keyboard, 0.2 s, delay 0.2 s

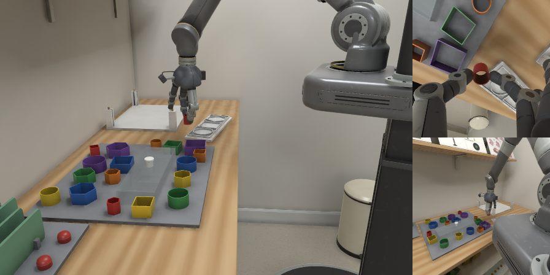R -68 348 1187, -2 100 5, -39 -5 92, 26, tips 0 -26 176, 30 108 169, 0 24 178, -30 108 169. Camera 472, 0 35 94, 100 1 0

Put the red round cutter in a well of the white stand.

> d19 f6 w37 q2 x15
